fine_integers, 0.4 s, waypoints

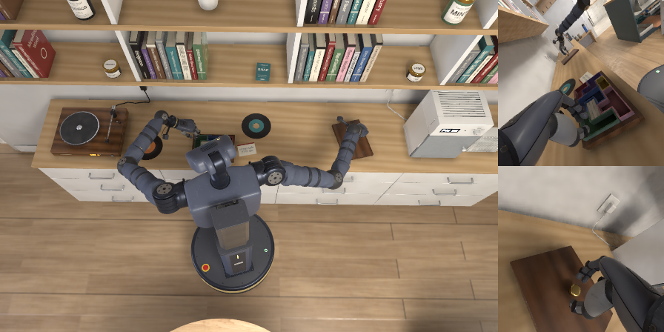R 300 -811 57, 0 0 -100, 45 -89 0, 40, tips 15 19 124, 23 75 125, 7 74 126, -10 40 66, -22 39 59. L 517 66 102, -3 -16 -99, 26 95 -16, 11, tips 15 -34 124, 24 -60 125, 6 -60 125, -10 -41 66, -21 -39 59. Base. Camera -514 47 1829, 41 -12 -91, -28 -96 0
29960,-81095,5734,-30548,-7287,-72,4043,1494,1909,12445,2329,7458,12521,661,7446,12559,-1007,4011,6621,-2169,3925,5926,51749,6550,10175,-4108,-30935,2568,1145,1500,-3362,12416,2350,-5975,12547,611,-6039,12535,-988,-4070,6618,-2122,-3949,5917,0,0,0

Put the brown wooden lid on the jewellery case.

29976,-81146,3471,-30562,-7282,54,4053,1502,1893,12446,2325,7441,12558,658,7436,12554,-1009,4013,6621,-2146,3925,5939,51764,6534,10173,-4109,-30932,2568,1154,1488,-3391,12409,2349,-5983,12546,609,-6047,12533,-990,-4071,6634,-2161,-3963,5831,1,-3,3
